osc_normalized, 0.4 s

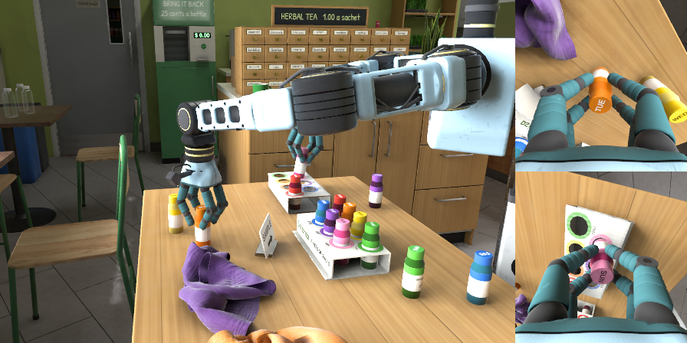R 470 -35 107, 12 11 -99, -56 -81 -16, 7, tips 19 -11 130, 19 13 131, -19 12 130, -19 -9 130. L 516 395 63, 0 0 -100, 100 -10 0, 18, tips 19 16 131, 19 -18 131, -19 -16 131, -19 19 131. Base. Camera -8 1095 436, 46 -84 -29, -87 -49 0

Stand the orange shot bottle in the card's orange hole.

[0.041, 0.040, -0.138, -0.144, 0.156, 0.000, 1.00, 0.000, 0.000, 0.000, 0.000, 0.000, 0.000, 0.000, 0.000, 0.000, 0.000, 0.000, 0.000, 0.001, 0.002, -0.001, 0.000, 0.000, 0.000, 0.80, 0.000, 0.004, 0.002, 0.000, 0.011, 0.001, 0.000, -0.002, 0.001, 0.000, -0.028, 0.000, 0.000, 0.000, 0.000]
